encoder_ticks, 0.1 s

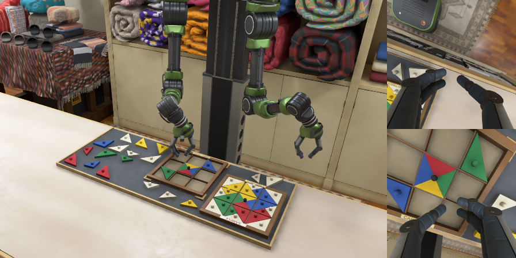R joints -27 14 92 39 -104 97, 472 47 977, 3 -3 -100, 50 -86 4, 19, tips 0 -19 145, 12 19 147, -12 16 147. L joints 48 0 120 -33 -95 -132, 299 552 1038, 0 0 -100, -28 96 0, 20, tips 0 19 146, 12 -18 146, -12 -18 146. Torso joints 753. Base. Camera 1616 678 1809, -79 -40 -48, -46 89 3
1742,2209,3096,2490,864,3152,19,0,-19,145,12,19,147,-12,16,147,2592,2045,3416,1668,967,548,20,0,19,146,12,-18,146,-12,-18,146,753,0,0,2048

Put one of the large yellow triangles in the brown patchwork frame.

1826,2088,3252,2502,855,3209,20,0,-19,146,12,18,147,-12,18,146,2592,2046,3414,1668,967,549,20,0,18,145,12,-19,146,-12,-19,146,753,0,0,2048
